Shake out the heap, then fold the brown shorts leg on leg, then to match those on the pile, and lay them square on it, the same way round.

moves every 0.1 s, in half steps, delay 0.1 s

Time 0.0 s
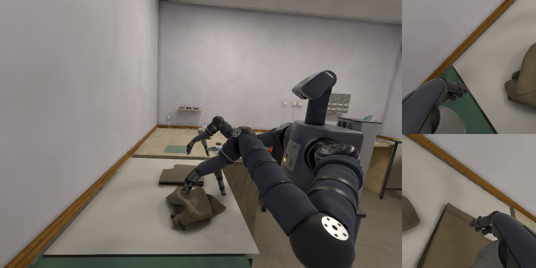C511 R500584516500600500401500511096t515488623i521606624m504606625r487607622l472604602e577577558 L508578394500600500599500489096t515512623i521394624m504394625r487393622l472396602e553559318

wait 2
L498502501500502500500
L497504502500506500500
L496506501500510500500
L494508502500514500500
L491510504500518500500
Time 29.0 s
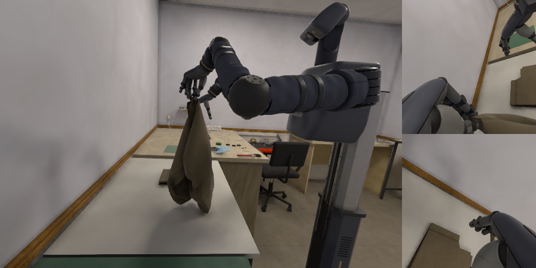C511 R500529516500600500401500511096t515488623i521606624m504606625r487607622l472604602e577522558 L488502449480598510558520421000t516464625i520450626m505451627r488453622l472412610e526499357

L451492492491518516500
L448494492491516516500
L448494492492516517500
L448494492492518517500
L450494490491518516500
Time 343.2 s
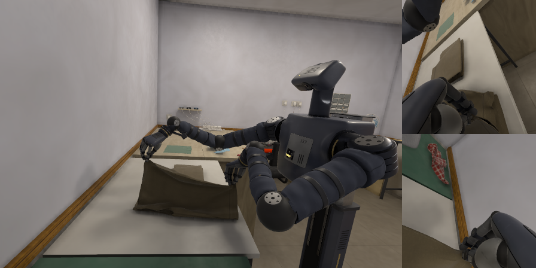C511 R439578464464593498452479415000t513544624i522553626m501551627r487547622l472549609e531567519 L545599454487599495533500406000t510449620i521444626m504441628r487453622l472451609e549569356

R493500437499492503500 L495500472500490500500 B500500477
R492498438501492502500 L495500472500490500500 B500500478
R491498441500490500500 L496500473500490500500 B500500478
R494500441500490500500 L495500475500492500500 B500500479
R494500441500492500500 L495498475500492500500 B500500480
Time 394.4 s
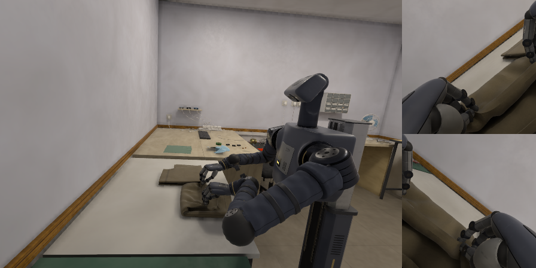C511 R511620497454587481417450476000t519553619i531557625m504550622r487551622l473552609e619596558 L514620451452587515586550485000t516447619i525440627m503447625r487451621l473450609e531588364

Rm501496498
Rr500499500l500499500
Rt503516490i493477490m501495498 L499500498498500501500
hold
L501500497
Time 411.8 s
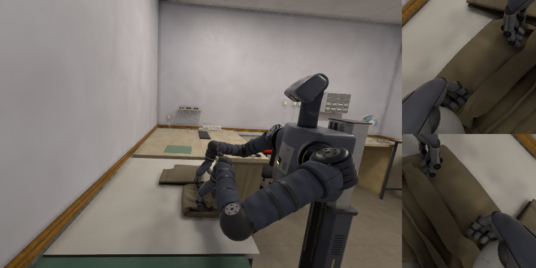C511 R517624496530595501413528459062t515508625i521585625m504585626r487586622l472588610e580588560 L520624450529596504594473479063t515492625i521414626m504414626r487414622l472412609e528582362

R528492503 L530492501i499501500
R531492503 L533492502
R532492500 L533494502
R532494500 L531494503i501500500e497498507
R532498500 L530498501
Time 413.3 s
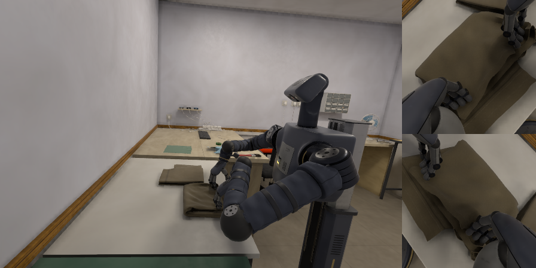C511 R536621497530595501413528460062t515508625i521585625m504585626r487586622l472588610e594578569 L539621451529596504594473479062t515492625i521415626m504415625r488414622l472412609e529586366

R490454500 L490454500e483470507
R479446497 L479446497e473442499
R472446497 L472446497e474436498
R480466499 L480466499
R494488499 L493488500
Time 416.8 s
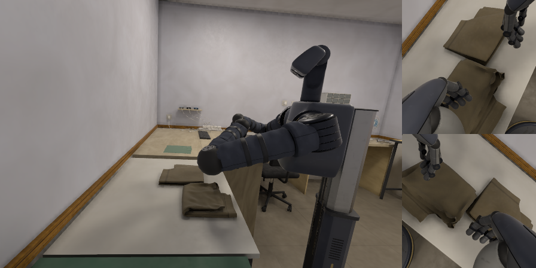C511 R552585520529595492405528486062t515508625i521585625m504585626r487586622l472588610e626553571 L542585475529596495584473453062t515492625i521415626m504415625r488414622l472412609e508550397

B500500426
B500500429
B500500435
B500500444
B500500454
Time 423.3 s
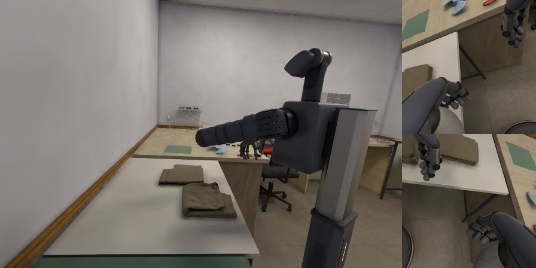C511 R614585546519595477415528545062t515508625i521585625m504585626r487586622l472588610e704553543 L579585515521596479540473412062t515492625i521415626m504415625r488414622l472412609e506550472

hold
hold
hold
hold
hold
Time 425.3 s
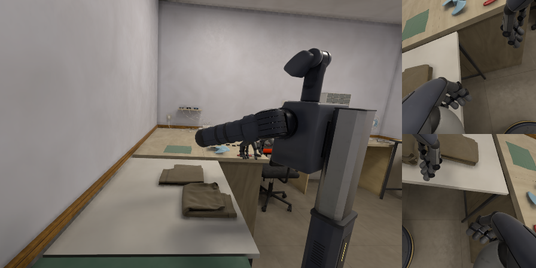C511 R614585545519595477415528545062t515508625i521585625m504585626r487586622l472588610e704553543 L579585515521596479540473412062t515492625i521415626m504415625r488414622l472412609e506550472

B490500500
B475500500
B460500501
B450500500
B445500500
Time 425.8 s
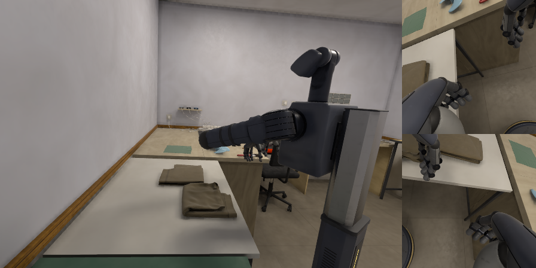C511 R623585533519595476415528545062t515508625i521585625m504585626r487586622l472588610e712553531 L588585502521596479540472412062t515492625i521415626m504415625r488414622l472412609e515550459

B448500500
B457500500
B470500500
B486500499
B497500491
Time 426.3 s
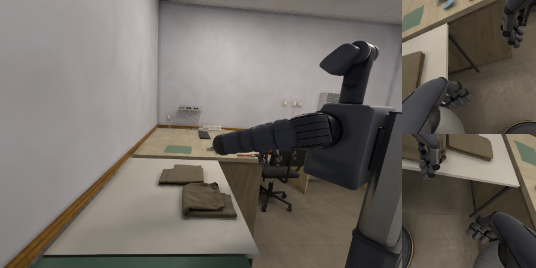C511 R635584516518596477415527545062t515508625i521585625m504585626r487586622l472588610e724553514 L600584485520596480540473412062t515492625i521415626m504415625r488414622l472412609e526550443

B501500475
B501500457
R506500498 B500500445
L508498497 B500500439
R503498498 B500500440
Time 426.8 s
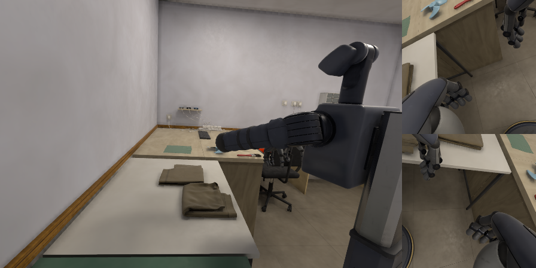C511 R655585516514595474425527560062t515508625i521585625m504585626r487586622l472588610e740553500 L615585492516596476523473407062t515492625i521415626m504415625r488414622l472412609e533550461

B500500448
B500500463
B500500481
B504500496
R497500499 L496500498 B513500502
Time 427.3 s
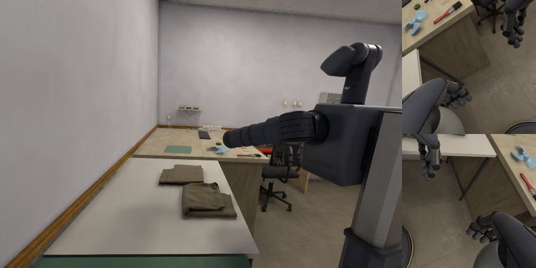C511 R665584514511596473431527567062t515508625i521585625m504585626r487586622l472588610e750553488 L622585494514596475514473405062t515492625i521415626m504415625r488414622l472412609e540550474

B524500502
B535500501
L498502508 B545500501
B554500501
R498500501 B560500501
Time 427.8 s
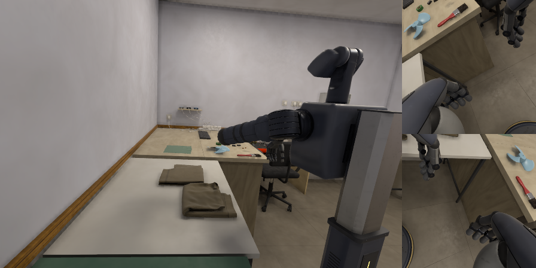C511 R657585534511595473430527566062t515508625i521585625m504585626r487586622l472588610e743553508 L615585514514596475514473405062t515492625i521415626m504415625r488414622l472412609e533550493

B564500501
B566500501
B566500501
B563500501
B559500501
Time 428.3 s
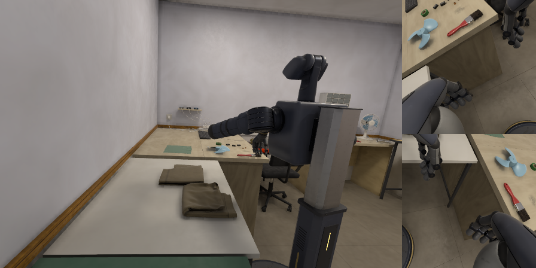C511 R645585568512595472430528566062t515508625i521585625m504585626r487586622l472588610e731553541 L603585547514596474515472405062t515492625i521415626m504415625r488414622l472412609e522550525

B553500501
B545500500
B534500500
B523500500
B512500500
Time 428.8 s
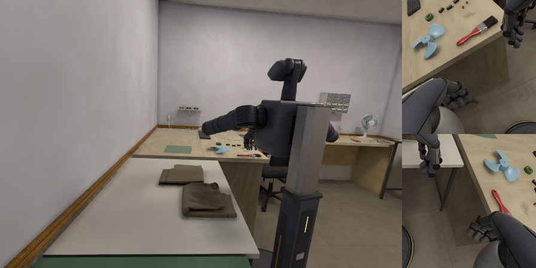C511 R638585589512595472430528566062t515508625i521585625m504585626r487586622l472588610e724553562 L596585568514596474515472405062t515492625i521415626m504415625r488414622l472412609e514550546

B504500502
B500500509
B499500518
B499500527
R497500502 B500500535
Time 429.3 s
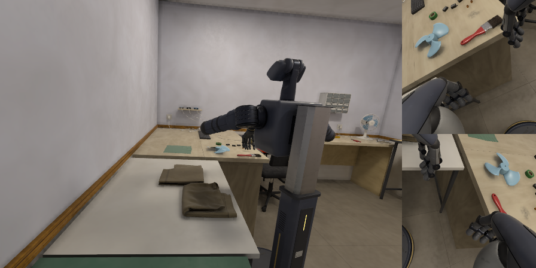C511 R633585590513595473427527563062t515508625i521585625m504585626r487586622l472588610e720553568 L592585567515596475519473406062t515492625i521415626m504415625r488414622l472412609e511550542

R496500501 B500500543
L497500499 B500500550
B500500557
B500500563
B500500568
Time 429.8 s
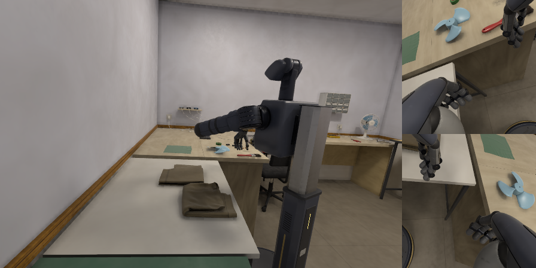C511 R611585591518595476416528547062t515508625i521585625m504585626r487586622l472588610e700554587 L575585561520596479537473411062t515492625i521415626m504415625r488414622l472412609e501550520

B500500573
B500500577
B500500580
B500500581
R499500498 B500500582
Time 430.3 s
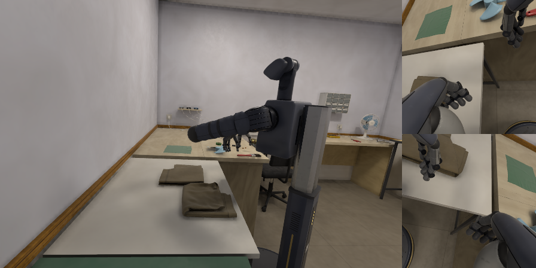C511 R580585586524595482406528521062t515508625i521585625m504585626r487586622l472588610e667554607 L554585547525596486561473426062t515492625i521415626m504415625r488414622l472412609e495550486

B500500583
B500500582
B500500580
B500500577
B500500573
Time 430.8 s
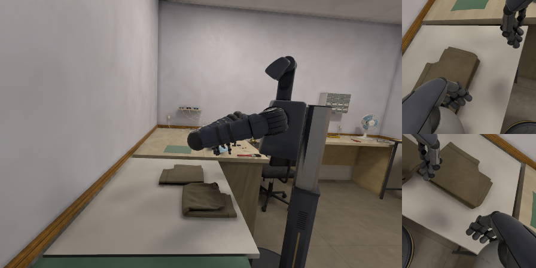C511 R550585571528595490404528492062t515508625i521585625m504585626r487586622l472588610e627554617 L538585526529596494581473448062t515492625i521415626m504415625r488414622l472412609e500550450

B500500568
B500500563
B500500557
B500500550
R501498502 B500500542
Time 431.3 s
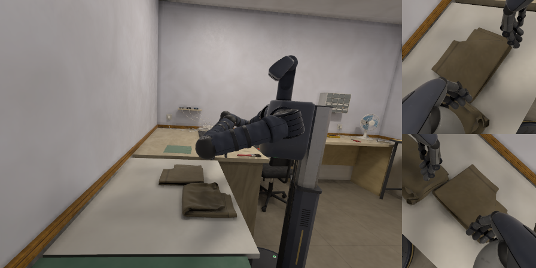C511 R532585554530595497409528470062t515508625i521585625m504585626r487586622l472588610e595554617 L530585507529596501591473468062t515492625i521415626m504415625r488414622l472412609e510550425

B500500535
R501500502 B500500526
L501500502 B500500518
R502500503 B500500509
hold
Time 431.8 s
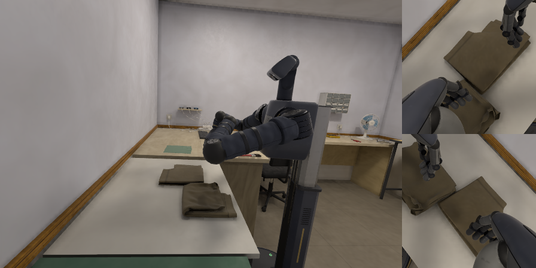C511 R526585546530595500412528462062t515508625i521585625m504585626r487586622l472588610e584553615 L528585500529596503593473476062t515492625i521415626m504415625r488414622l472412609e516550416

hold
hold
hold
R499500498 L499500498
R496500493 L496500493
R492500484i500499500l500499500 L490500485r500501500l500501500
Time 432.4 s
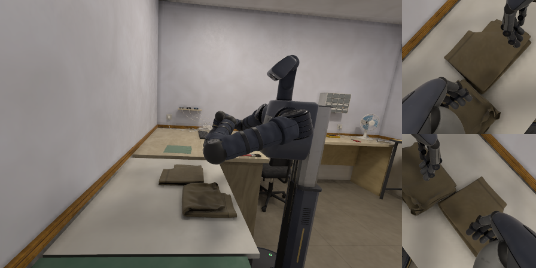C511 R526585546530595500412528462062t515508625i521585625m504585626r487586622l472588610e584554614 L528585500529596503593473476062t515492625i521415626m504415625r488414622l472412609e516550415

R481500469501500502500t500501500l500501499 L483500471501498502500t500499500
R472502456501502502500t501500500r500499500l500499499 L472502456t500500499r500502500l500502500
R463504443499502503500t501505500i500497500m500498500 L463506443499498503500t500494500i500503500m500501501
R458508434501502504500t500502500i500498500r500498500l500498500 L457508437499496503500t500498500i500502500m500502501
R457510433501502504500t500507500i500496500m500497500 L455510434499496503500t500492500i500504500m500502500
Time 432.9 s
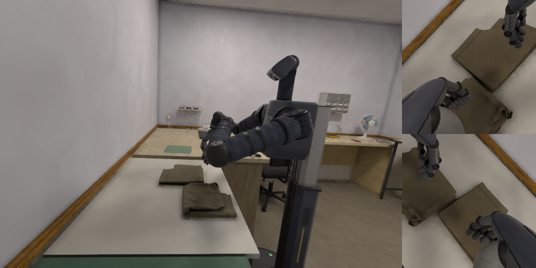C511 R519585536529596499411526463059t515510625i521583625m504584626r487585622l472587609e569563604 L521586489527596504594474477059t515489624i521416626m504415625r488416622l473414609e519549401

R458512434501502504500t500499500i500499500m500499500r500498500l500498500 L456512435501498504500t500501500i500501500m500502500r500502500l500501500
R459516436501502504500t500505500i500497500m500498500 L457516437501498504500t500501500
R461518439501504504500t500499500i500499500m500499500r500498500l500498500 L458518439499496503500t500501500i500501500l500502500e532490437
R461522442501504504500i499500500 L461520442499496503500t500501500m500501500e533490441
R460522445501502504500t500500499i500499500r500498500l500499500 L462522444501496504500i500500499r499502500l500502500e535492448
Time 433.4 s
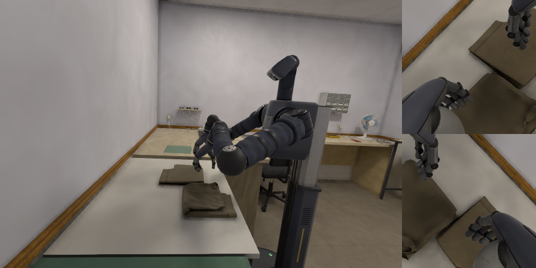C511 R508590518525597500409524466052t515514625i521580625m504582626r487583622l472584609e555570589 L509590472524597504595477480055t515488624i521418626m504418625r488417622l473416609e528547383

R463524445499502506500i501500500m500499500l500499500 L461526447t500495500i500503500m500502500
R464526447499502506500t500500499i501500500r500498500l500498500 L462526448499496503500t500498500i500502500m500502500r500502500l500502500
R465528451501502504500t500504500i500497500m500498499 L465526451501496504500t500492499i500504500m500502499
R464530454501504504500t500501501i499498500m500497500r500498500 L466528453501496504500t500499500i500501500m500502500r500502500
R467534455501504504500t500506500i499497500m500498500l500499500 L467534455
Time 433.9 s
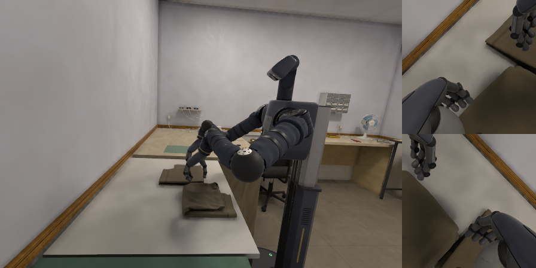C511 R496598503522598500407520468049t515516624i521578625m504580625r487580622l472582609e548574576 L498598457521598506597480484046t515482624i521422625m504420625r488420622l473418610e537547372

R468540456t499500500i500499500m500498500r500498500l500499500 L469540458499498503500m500499500l500501500
R470548463499504503500l500499500 L471548461m500501500
R472554466t500499500l500499500 L474554465r500501500l500501500
R478552471499504503500m500499500 L478552471501500502500t500495500i500503500m500502500l500501500
R481544479 L483544478t500499500i500501500m500499500
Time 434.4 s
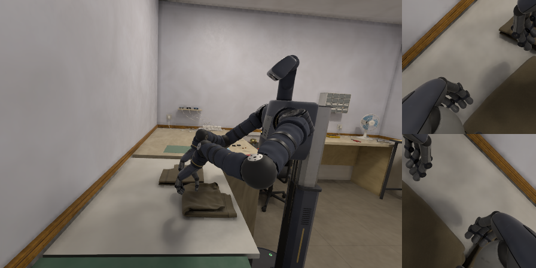C511 R489610493520598499406519471047t515516624i521577625m504578625r487578622l472581609e546578566 L491609447520598506597481484048t515484624i521422625m504421625r487421622l473419609e542549368

R488532486 L488530486499500503500m500501500
R493520493 L494518492t500502500
L498508497
R500500500498500501500
L501500502
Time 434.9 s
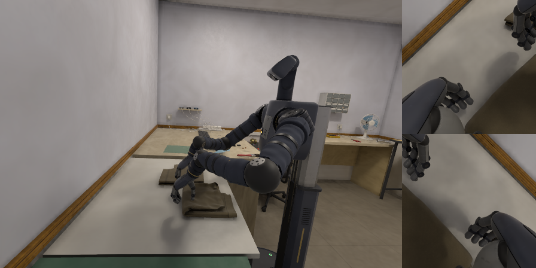C511 R486616490519598499406518471046t515516624i521577625m504577625r487578622l472580609e546579563 L488616444519598506597482484046t515483624i521423625m504423625r487422622l473420609e544550368

R500500500
hold
hold
R500506500 L500506500
R497512499t500499500 L497512499t500501500
R494520499501500502500 L497520499e498502504
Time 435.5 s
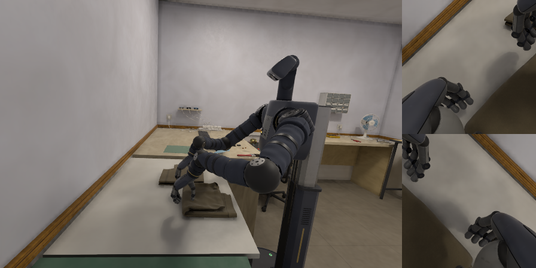C511 R486617490519598498406518471046t515516624i521577625m504577625r487578622l472580609e546579563 L488617444519598506597483484046t515483624i521423625m504423625r487422622l473420609e544551368

R493526500i500501500m500501500 L496526501501500502500i500499500m500499500l500499500e498504504
R496528501498500501500 L496528501
R498530501 L499530498
R498528501 L499528498
R500528500 L500528500
